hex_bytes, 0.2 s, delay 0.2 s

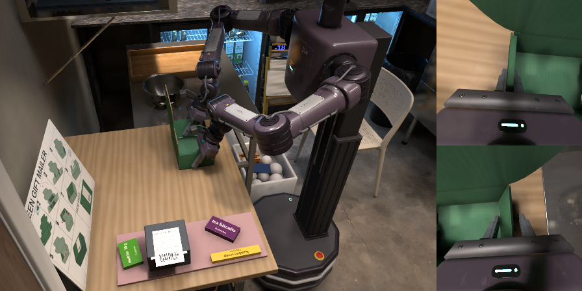R -116 920 1171, -50 86 -13, -24 0 97, 43. L -64 932 982, -48 87 -11, -24 -1 97, 9. Base. Camera 955, 2 65 76, 100 -3 0

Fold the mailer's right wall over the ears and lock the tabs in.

7FD8078037F87ED7F9F9A800800800800800800FFF800800800
